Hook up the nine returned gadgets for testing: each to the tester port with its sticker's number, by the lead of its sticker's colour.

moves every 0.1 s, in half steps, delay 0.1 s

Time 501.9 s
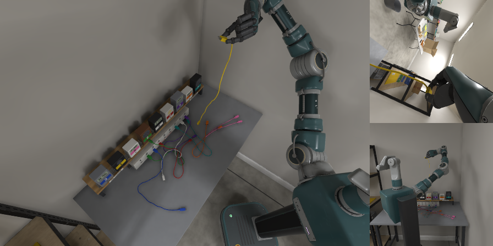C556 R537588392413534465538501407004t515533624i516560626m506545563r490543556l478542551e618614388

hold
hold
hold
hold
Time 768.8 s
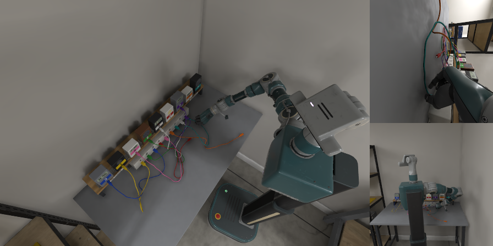C556 R526777438438571534453500412006t515532624i515561625m506544575r490540566l478539560e622684435

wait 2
Rt500503500i500498500
R500502496t501505500i501496500
R500504496500498500500i501495500
Rt501505500i501495500
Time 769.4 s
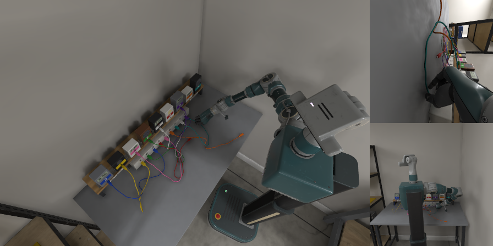C556 R526777437437571533453500412001t515535624i516559626m506544575r490540566l478539560e622684435

Rt500505500i500495500
Ri501494500
R502502501t500505500i501493499
Rt500502499i501495498
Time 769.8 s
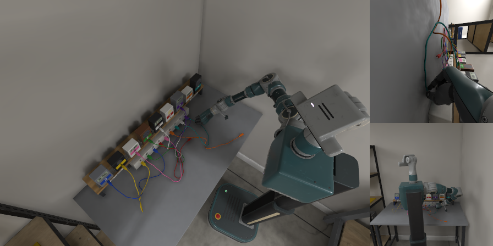C556 R526777437437571533453500412000t515540624i516555627m506544575r490540566l478539560e622684435

Rt501507498i502489497m500500498r500500499l501500499
Rt501511496i502486495m500500497r500500497l501500497
Rt501512496i503485495m500500497
Ri502487495m500500497r500500497l501500497
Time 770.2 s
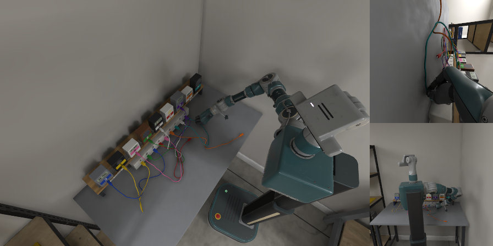C556 R526778438437571533453500412000t515542624i517551625m506544572r490540564l479539557e622684435

Rt501513496i502487495m500500497r500500497l501500497
Rm500500497r500500497
R503502497t502514496m500500497r500500497l500500498
R512502496500498500500i502486495m500500497r500500497l500500498
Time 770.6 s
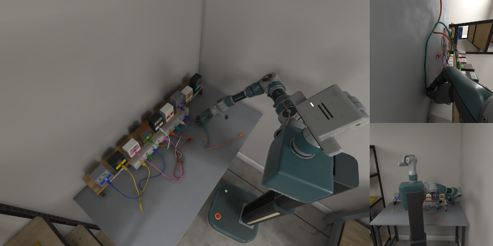C556 R526778437437571533453500412000t514542625i517551625m506544568r490540560l479539554e622684435

R524502494500496500500m500500497l500501498
R535502493500494500500m501500497r500501498
R542502493501492498500m501500497l500501499
R542502491501490498500m500501498l500501499
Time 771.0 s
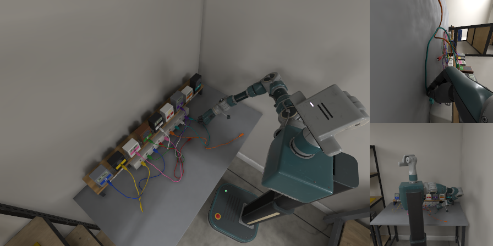C556 R532777437436571530457500410000t514542625i517551625m507544564r491540558l479540552e625682435

R542502491500490500500m500501498r499501499
R542502491500492500500l500501499
R542502491500492500500r499501499
R542502491501490498500r500501499
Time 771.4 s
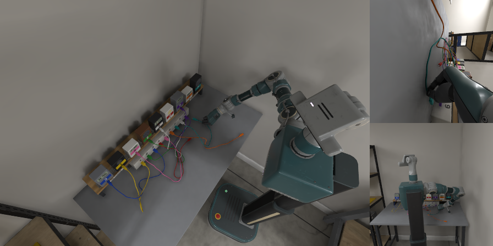C556 R540777435434570526463500407000t514542625i517551625m507545563r490541557l478541551e630680435

R540502490501490498500r500502499
R538502491501492498500
R533502492500494500500
R522502494t502514495
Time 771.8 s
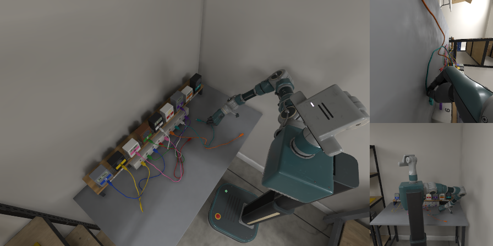C556 R547777434433570523468500405000t514542625i517551625m507545562r490543556l478541551e633678435

R512502496
hold
R503502497
R501498498500500500500
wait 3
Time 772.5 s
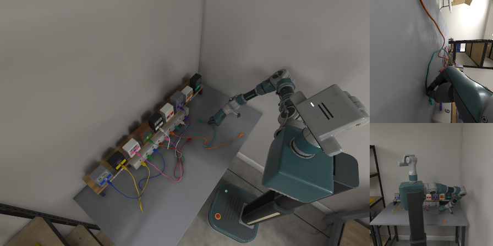C556 R548777434432570522468500405000t514542625i517551625m507545562r490543556l478541551e634677435

hold
Rt502509497i502491496m500500502r500499501l500500501
Rt502496500i500504500m500499506r500500504l501499503
Rt501485500i498515500m500499510r500497507l501498507
Rt501482500i498517500r500498505l500499504
Rt501485500m499500506r500499503
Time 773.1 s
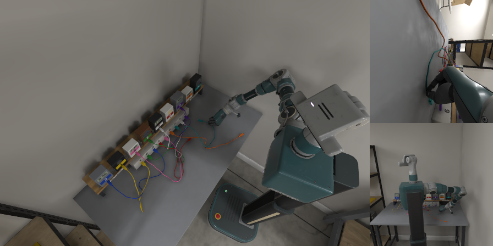C556 R548777434432570522469500405002t515534625i516559626m507544570r490541561l479540556e634677435

Rm499500502r500500502l500500502
Ri500501500m500500501r500500502
Rr500500502
Rr500500502l500500501
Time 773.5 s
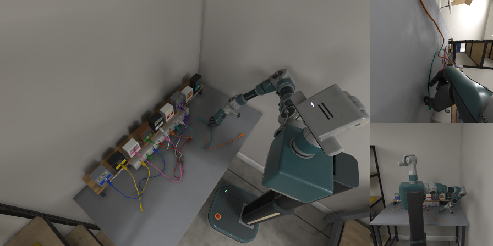C556 R548777433432570522469500405017t515524624i515568625m506544574r490540564l478540558e634677435

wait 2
Rt501500500l501499501
R496484499
R488468502501498498500t501501500
R471458508t500501500
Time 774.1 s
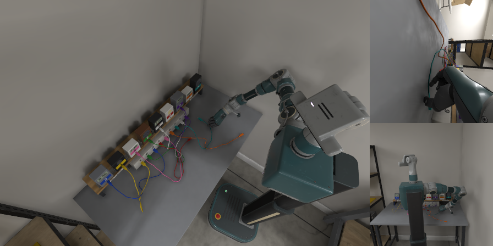C556 R547775434433570522469500405017t516524624i515568625m507544574r490540566l479539560e635676435

R454460514
R447466515
R453476516
R471486508498500499500
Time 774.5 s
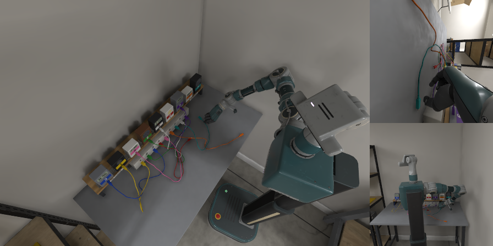C556 R538768437433571522469500405016t516525624i515568625m507544574r490540566l479539560e630675436

hold
hold
R501498496
hold
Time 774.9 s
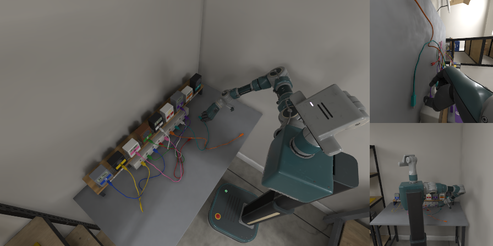C556 R535767438433571521469499405016t516525624i515568625m507544574r490540566l479539560e629675436

R498498499502512501500
R495498502502526501500
R493496506502542501500
R492496510499554502500
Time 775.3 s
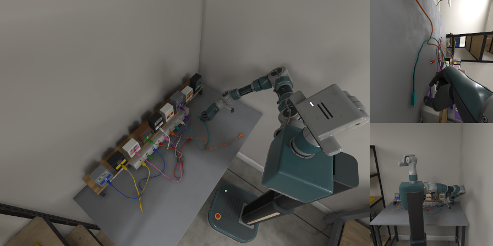C556 R534767439436571530457500410016t516525624i515568625m507544574r490540566l479539560e632675436

R494498510499552502500
R495500507500540500500
R495498502503530499500
R497498503502528501500
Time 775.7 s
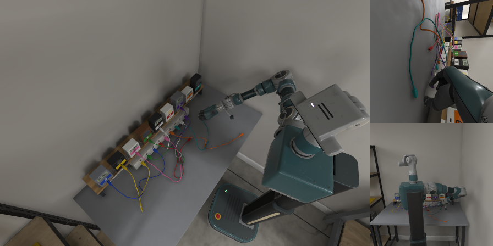C556 R533767442450571549430500429016t516525624i515568625m507544574r490540566l479539560e638682432

R497498507502530501500
R496496509502532501500
R494494509502530501500
R498496506502518501500
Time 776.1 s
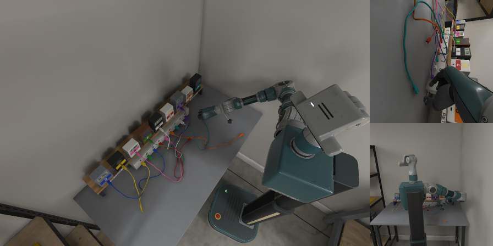C556 R533767444462571559416501445016t516525624i515568625m507544574r490540566l479539560e643695425

hold
hold
hold
R501520498499496502500
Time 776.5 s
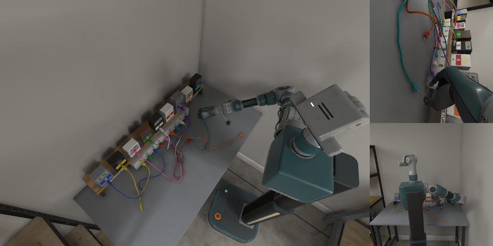C556 R533767444465570562414501450016t516525624i515568625m507544574r490540566l479539560e644696424

R501540496499492502500
R501546496500490500500
R500540496
R501524498
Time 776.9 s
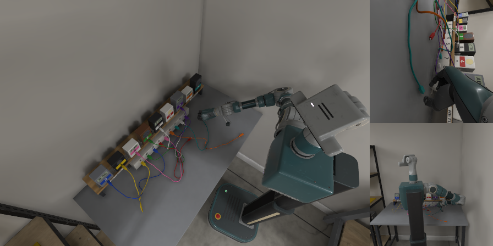C556 R533774444461570560416500445016t516525624i515568625m507544574r490540566l479539560e641699423

hold
hold
hold
R501500496500498500500t500503500i500497500
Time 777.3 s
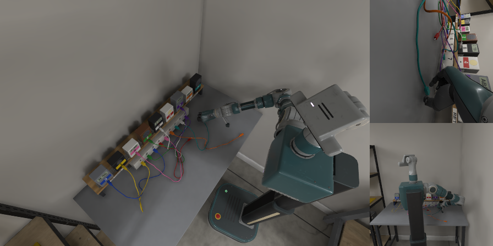C556 R533776444461570559416500445016t516525624i515568625m507544574r490540566l479539560e641700423

R502502494498496499500t499505500i500495500
R504504495498494499500t499505500i500495500
R506504496t499505500i500495500
R506504496500496500500t500504500i500495500
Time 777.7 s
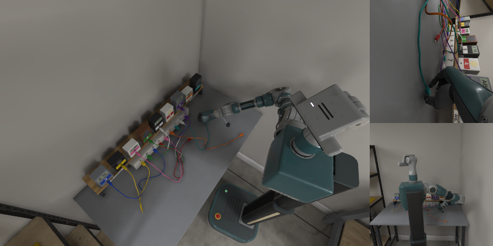C556 R533777444459571558418500442008t515530624i515563626m507544574r490540566l479539560e640698424

Rt500505500i500494500
Rt501505500i501494500
R501502498t501505500i501493500
R501504498t501501500i501495499
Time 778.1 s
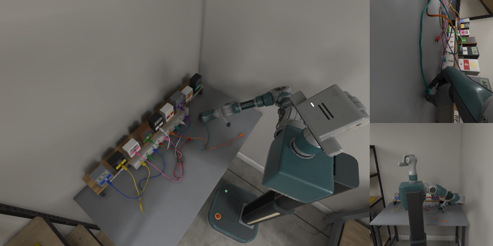C556 R533777443458571557419500441003t514534625i515559627m507544574r490540566l479539560e640697424

Rt501508497i501490496m500500499r500500499l500501499
Rt502515495i503485494m500500497r500500497l500500497
Rt503519493i504481492l501500497
Rm500500497r500500497l501500497
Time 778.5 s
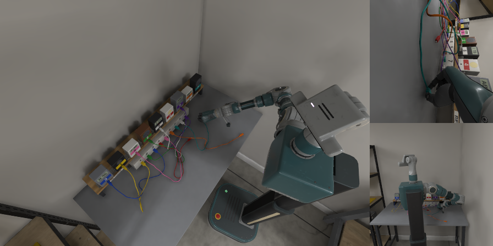C556 R533777443458571557419499441000t515535624i516558626m507544572r490540563l479539557e640698424

Ri503480492m500500497r500500497l501501497
Rt502517494m500500497
R501496498500500500500t503519493i502478491m500500497r500500497l500500498
R503486497501500498500t503521492i502476490m500500497l500500498
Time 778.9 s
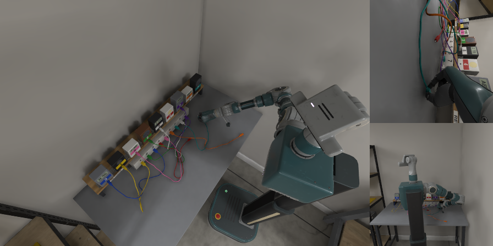C556 R533777444458571557419499441000t514536624i516558626m507544568r490540560l479540554e640698424

R506468500t504519493i504479492m500500497r500501497l500500498
R515450510504494501500t503512496i503486495m500500497l500501498
R523434524507486505500t503510497i500488496m500500497r500501498
R528434543510478506500m500501498l500501499
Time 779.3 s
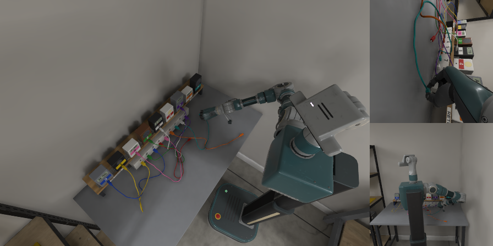C556 R535768447455569557422500438001t514535624i518557626m507544564r490541557l479540552e643688428

R528442561510476506500i500489496r499501499l500501499
R519448570505478504500t503513496i501486495
R509452570499482497500t503511497i501488496r499501499
R497452572496486494500r500501499
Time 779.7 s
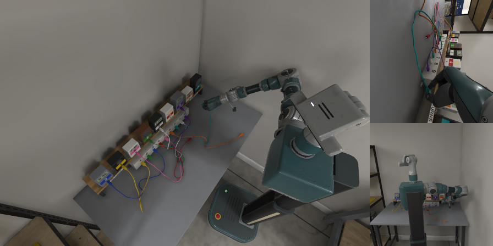C556 R539756461444565551433501426001t515535624i517557626m507545563r490542556l478541551e640672434

R491452572493488491500i501489496e475494509
R491460561493492491500
R495470545495496491500
R497480525
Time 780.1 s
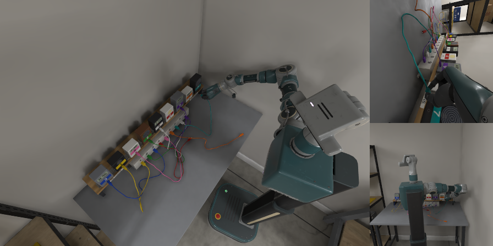C556 R537748474445571544438501422002t516534625i516557626m507545563r490543556l478541551e636670436

hold
R499496497
hold
R499498497t500512496r500501500
hold
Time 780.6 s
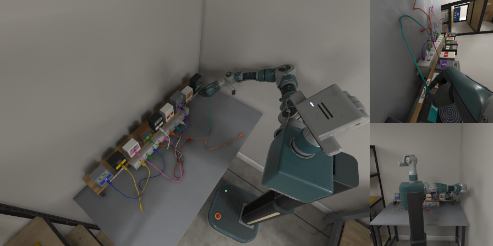C556 R537747476446571544437501422002t516534625i516557626m507545563r490543556l478541551e635670436

hold
R500498496
R500498496500498500500
hold
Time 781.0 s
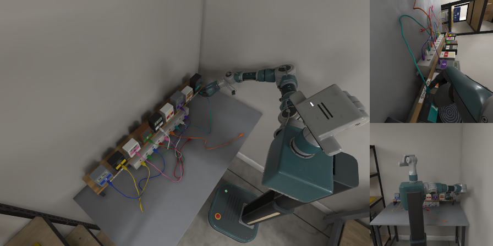C556 R537747476446571544438501422001t515535624i516558626m507545563r490543556l478542551e635671436

R499498497
hold
R502500501
R506506513501498503500t501510497
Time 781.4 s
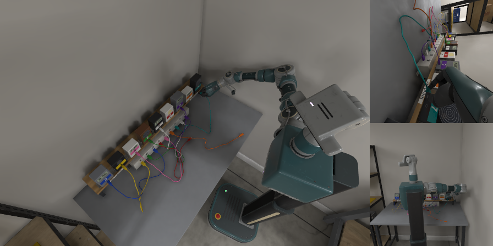C556 R537747476445571544438501421001t515535624i516558626m507545563r490543556l478542551e635671436

R506510524503496503500
R502510529503496503500i502489496
R496506526503498503500
R493502517
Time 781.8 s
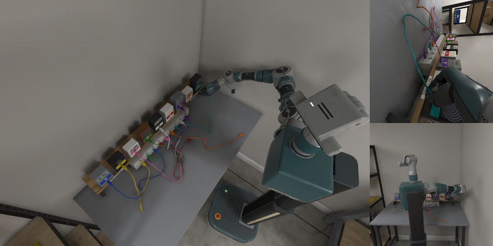C556 R537749481443569543440501420002t515535624i516558626m507545563r490543556l478542551e631675436

R493498506t500510497i501490497
R497496501500500500500
hold
hold
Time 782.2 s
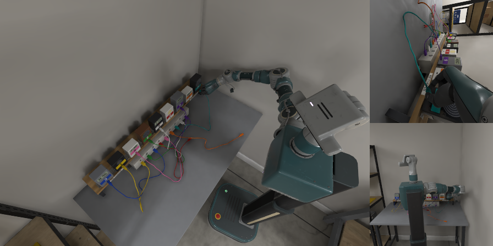C556 R536749483442569544440500420002t515535624i516558626m507545563r490543556l478542551e630676436

hold
hold
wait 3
R501494496496492494500
R499492497493486491500
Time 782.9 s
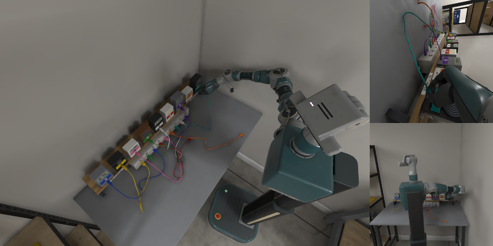C556 R536750483442569543441500420002t515535624i516558626m507545563r490543556l478542551e629676436

R496494499494490493500
R496498499
R501498503
R503498503
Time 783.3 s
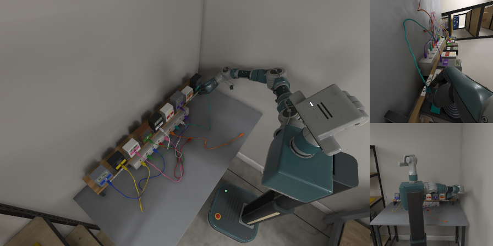C556 R535749483443573537446500416002t515535624i516558626m507545563r490543556l478542551e626676436

R503498503
R504498501
R501500498
R499500493
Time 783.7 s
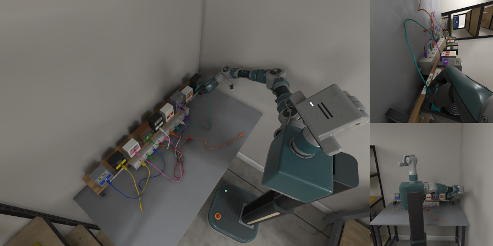C556 R536749485443573537446500416002t515535624i516558626m507545563r490543556l478542551e625677436

R497500492
R499498493501498498500
R500498496
R502498501
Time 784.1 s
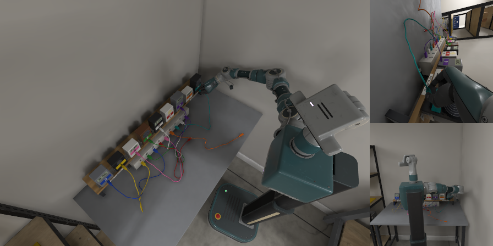C556 R535749484443573537446500416001t514535624i516558626m507545563r490543556l478542551e625677436

R503500503
R503498503502500501500
R500496500
R497494497
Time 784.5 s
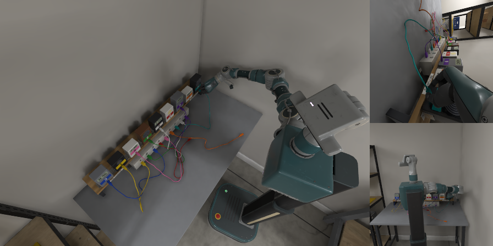C556 R535750485443573537446501416001t514535624i516558626m507545563r490543556l478542551e624677436

hold
Rt502511497i502487496
Rt502513496i502485495
Rt502515495i503484494
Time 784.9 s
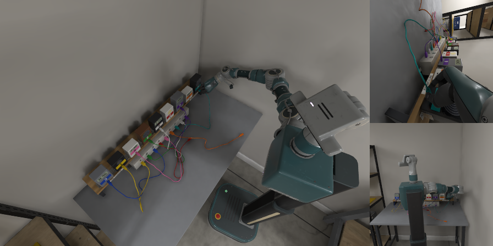C556 R535749485443573537446501416001t514535624i516558626m507545563r490543556l478542551e624677436

Rt503520492i504479491
R497498501503498499500t504530487i506470485
R494498504503496499500
R493496506497496501500t504531485i506469483
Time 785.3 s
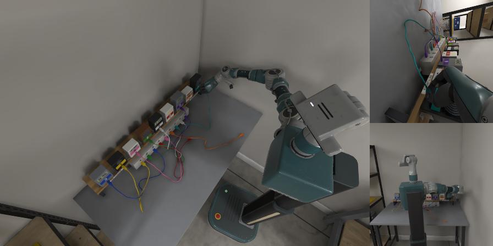C556 R535749485443573537447502415001t515535624i516557626m507545563r490543556l478542551e623677437

R493496506497496503500t505533484i507468482
R492498503505496498500
R490502503514498491500i506467482
R490498504514500491500
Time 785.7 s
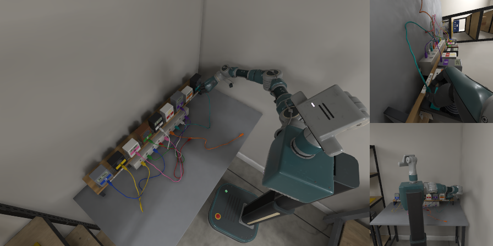C556 R534749486443574536450503413000t515536624i516557626m507545563r490543556l478542551e621678437

R491494507508500497500
R493498508493500506500
R493502508484500513500
R492500510487502510500
